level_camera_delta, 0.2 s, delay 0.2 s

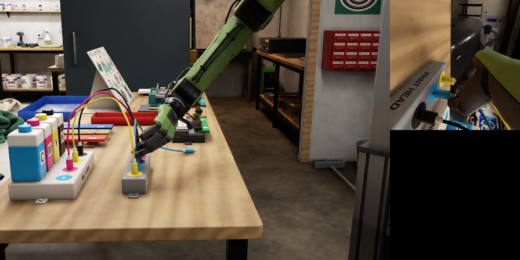R -138 308 1003, -78 57 -25, 29 -2 -96, 0, tips 13 37 123, 16 56 125, 6 44 67, -10 41 60. Base. Camera 388, 0 24 97, 100 -1 0

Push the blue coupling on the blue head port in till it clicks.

R499507504495505498500t503509498i502491497m500501496r500501497 B500500500
